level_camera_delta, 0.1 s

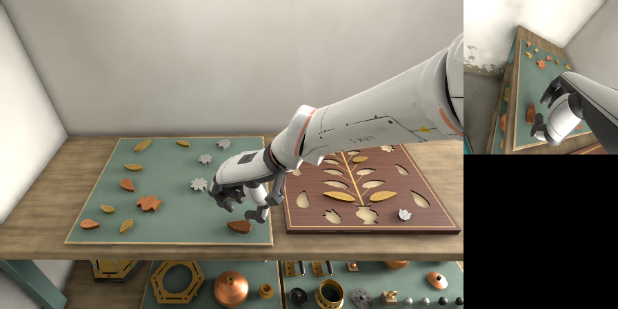R 0 553 434, 2 100 -2, -86 3 50, 14, tips 24 42 155, 25 92 157, 9 62 105, -14 57 94, -30 55 85. Base. Camera 605, -2 65 76, 100 4 0

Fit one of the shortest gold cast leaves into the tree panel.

R433501499501498501501t500500500i500500500m500500500r500500500l500500500 B500500500
